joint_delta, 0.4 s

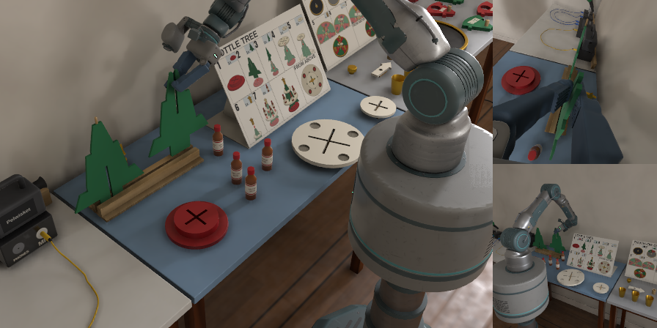R joints 8 50 89 67 64 46, 673 110 260, 14 81 -57, 99 -17 0, 5. Torso joints 288. Base. Camera -200 1055 1074, 43 -63 -65, -83 -56 0

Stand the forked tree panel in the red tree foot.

R500496500498502504495 B500500500
